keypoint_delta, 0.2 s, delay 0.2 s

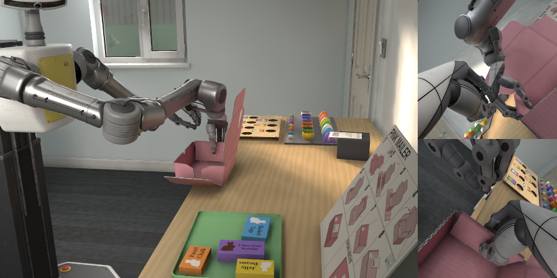R 8 456 1449, -2 99 -14, 20 14 97, 10, tips 17 39 132, 25 65 134, 7 65 133, -12 67 132. L -62 370 1495, 76 65 -2, -62 73 28, 5, tips 17 -40 134, 25 -61 135, 6 -61 136, -11 -62 132. Base. Camera 1347, -1 28 96, 100 3 0

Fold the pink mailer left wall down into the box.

R500500500502501510498498490t501531485i497480492m499489496r500492497 L500500500503497498497503501t500500500i500500500m500500500r500500500 B500500500
